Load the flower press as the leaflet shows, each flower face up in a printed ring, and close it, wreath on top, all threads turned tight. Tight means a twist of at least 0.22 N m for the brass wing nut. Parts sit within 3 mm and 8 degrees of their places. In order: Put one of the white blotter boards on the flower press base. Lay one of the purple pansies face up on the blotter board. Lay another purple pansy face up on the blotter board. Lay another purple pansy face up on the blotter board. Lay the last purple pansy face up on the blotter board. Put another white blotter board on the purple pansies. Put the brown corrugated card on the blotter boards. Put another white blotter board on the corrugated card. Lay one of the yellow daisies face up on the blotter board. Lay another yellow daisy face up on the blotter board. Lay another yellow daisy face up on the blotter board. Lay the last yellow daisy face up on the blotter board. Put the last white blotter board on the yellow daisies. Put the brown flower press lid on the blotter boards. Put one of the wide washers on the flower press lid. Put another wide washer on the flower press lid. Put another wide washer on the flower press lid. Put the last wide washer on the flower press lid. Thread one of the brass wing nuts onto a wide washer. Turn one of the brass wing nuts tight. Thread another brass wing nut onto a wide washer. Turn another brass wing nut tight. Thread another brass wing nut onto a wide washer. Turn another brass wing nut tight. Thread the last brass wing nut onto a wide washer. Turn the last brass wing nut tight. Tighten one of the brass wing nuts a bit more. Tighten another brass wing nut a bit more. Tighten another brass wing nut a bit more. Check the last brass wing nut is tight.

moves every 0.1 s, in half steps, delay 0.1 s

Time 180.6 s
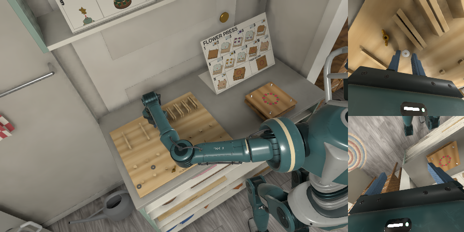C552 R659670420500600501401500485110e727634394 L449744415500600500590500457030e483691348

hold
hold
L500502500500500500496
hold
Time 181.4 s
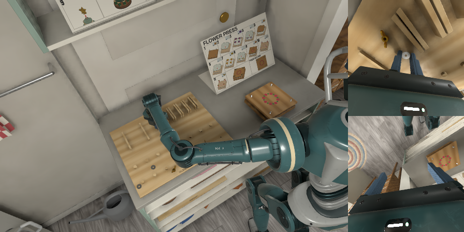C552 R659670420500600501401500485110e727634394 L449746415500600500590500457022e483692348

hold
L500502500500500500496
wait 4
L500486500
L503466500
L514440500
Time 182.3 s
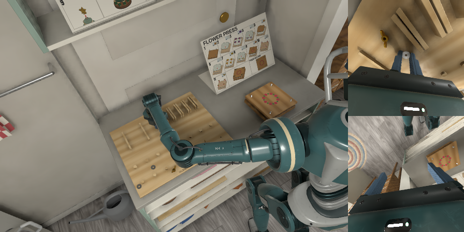C552 R659670420500600501401500485110e727634394 L449745415500600500590500457020e483692348

L534430504
L567448506498500499500
L599472509
L618490510
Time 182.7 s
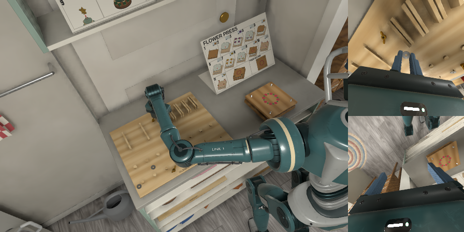C552 R659670420500600501401500485110e727634394 L457733416500600500590500457020e483688346

L627496512
L628498513
L628498513
L627498512e502520531
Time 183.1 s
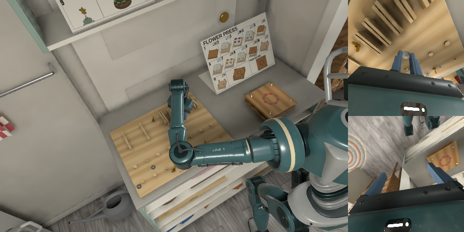C552 R659670420500600500401500485110e727634394 L484731419499600500590501457020e483687344

L628498513
L630498514
L628500513e517538573
L628498513498500499500e518518579
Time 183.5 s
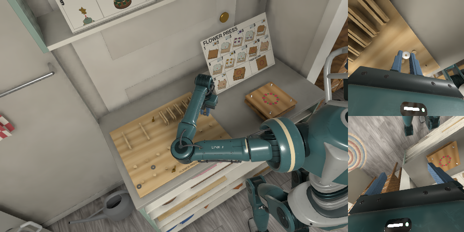C552 R659670420500600500401500485110e727634394 L511730422500600501590500457020e484694354

L626496513e523500588
L627496512e527486590
L627498512e533480592
L626498513e545478598
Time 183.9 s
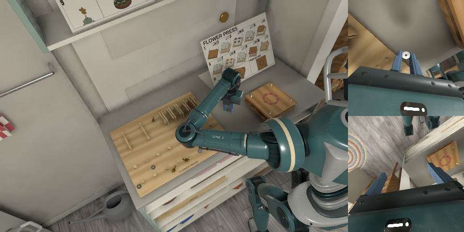C552 R659670420500600501401500485110e727634394 L536730424500600500590500457020e489695373

L626498513e557476599
L624496512498500499500e570472599
L624496512e576468593
L626498513e591478589
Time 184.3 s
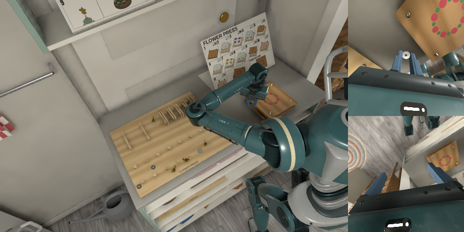C552 R659670420500600501401500485110e727634394 L567729427500600500590500457020e501689395

L628496513
L627496512
L621500513
L604508513
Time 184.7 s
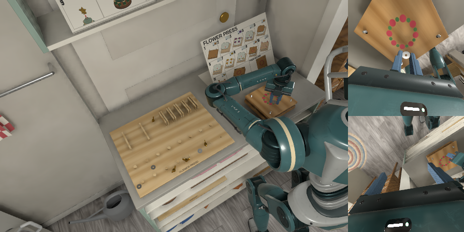C552 R659670420500600501401500485110e727634394 L595728430500600500590500457020e523686413

L579518510
L545514505
L516506502
L502502501
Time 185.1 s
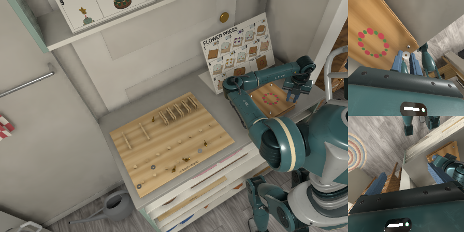C552 R659670420500600501401500485110e727634394 L613731432500600500590500457020e539687419

hold
hold
hold
hold
L504502508
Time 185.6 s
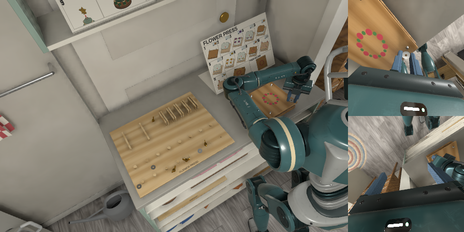C552 R659670420500600501401500485110e727634394 L613731432501600500590499457020e539687419

L507502515
L507504517
L506506516
hold
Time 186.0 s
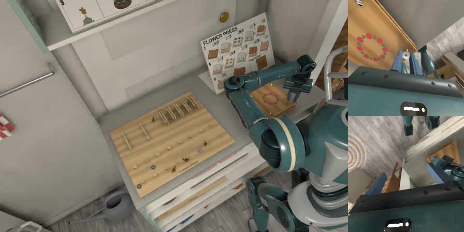C552 R659670420500600501401500485110e727634394 L614732434501600500590499457020e541687420

hold
hold
L502500501
L502502501
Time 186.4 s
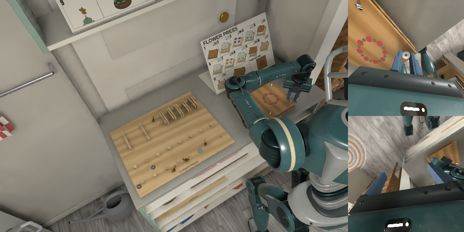C552 R659670420500600501401500485110e727634394 L614732436501600500590499457020e541687420

L503504500
L501506498
L500506500
L499506502
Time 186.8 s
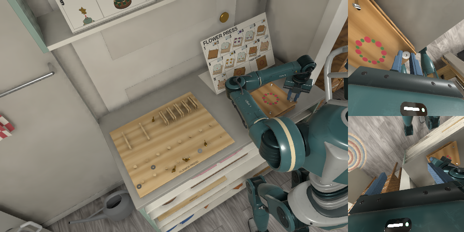C552 R659670420500600501401500485110e727634394 L615733435501600500590499457020e542688420

L499510502
L500514500500500500510
L500508500500500500509
L500504500
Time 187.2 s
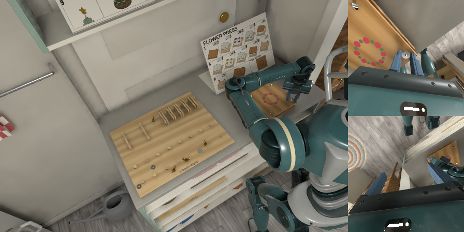C552 R659670420500600501401500485110e727634394 L615735436501600500590499457028e541689420

hold
hold
hold
L500482500
L493468500502500501505
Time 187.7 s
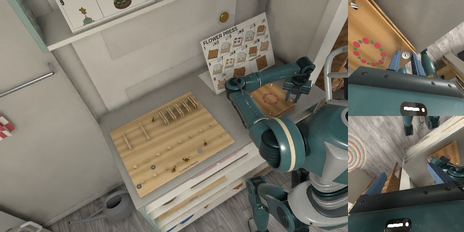C552 R659670420500600501401500485110e727634394 L615735436501600500590499457029e541689420

L449476496504500498500
L401496494507500497500
L380506493508500496500
L381506491508500496500
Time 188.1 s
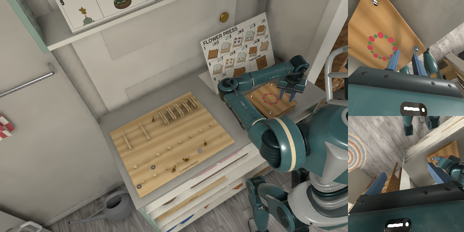C552 R659670420500600501401500485110e727634394 L604731435501600503590500457034e530687416

L383506488508500496500
L386506485507500497500
L390506483507500497500
L393506478508500496500
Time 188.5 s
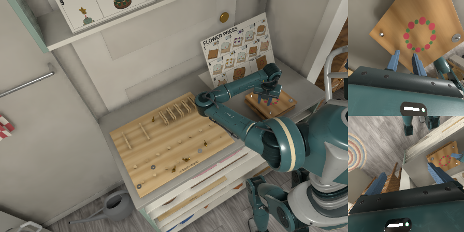C552 R659670420500600500401500485110e727634394 L578732432505599509590500457034e506689400

L399506473508500496500
L403504470508500499500
L399506463508500499500
L394506452508500496500
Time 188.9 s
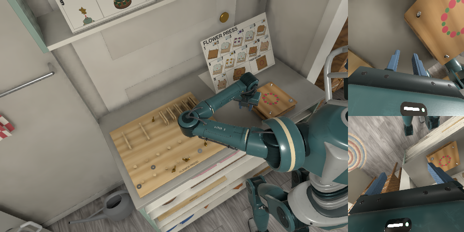C552 R659670420500600500401500485110e727634394 L555733427507598516590500456034e489688376

L392506441508498496500
L395506433508498496500
L401506425508500496500e510456330
L410506419508500496500e531460336
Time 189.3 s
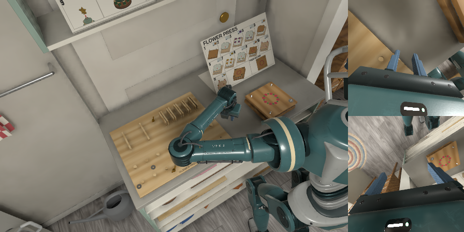C552 R659670420500600500401500485110e727634394 L532735414511597522590500457034e483681341

L417504414510498497500
L420504409510500497500
L420506409507500497500
L421508412507500497500e577484395
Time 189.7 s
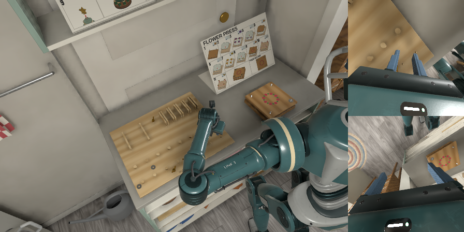C552 R659670420500600500401500485110e727634394 L514736395513595528590500457034e493672307

L436516425507500497500e564498423
L448522441506500499500e545504454
L472518468
L489508487500500500500
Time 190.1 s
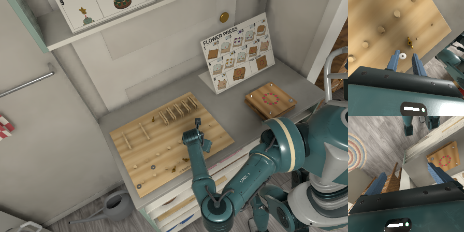C552 R659670420500600500401500485110e727634394 L499739379515593533590501457034e507671289

hold
hold
hold
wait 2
L501514506498498499496
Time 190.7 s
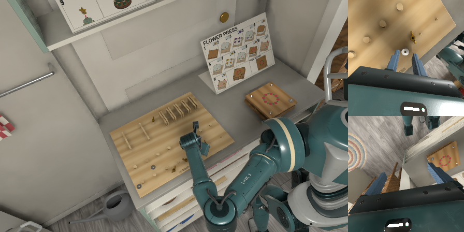C552 R659670420500600501401500485110e727634394 L498740377515593533590501457034e508671288

L501526508497496500500
L501526508
L503516507
L500508503
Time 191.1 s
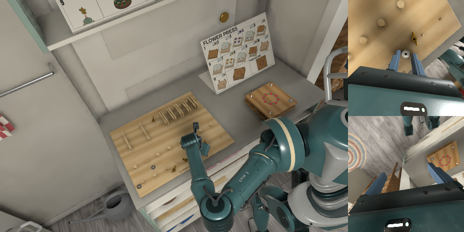C552 R659670420500600501401500485110e727634394 L498744378515594532591500458030e506671290

hold
hold
L500502500498500499496
hold
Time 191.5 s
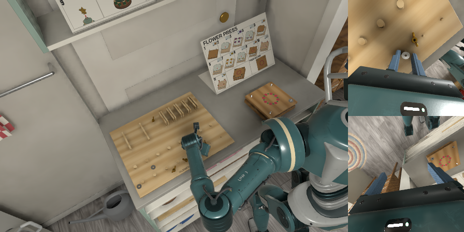C552 R659670420500600501401500485110e727634394 L498745379514593532591500458030e505671291

hold
L501502498500500500496
hold
L501502498500500500496
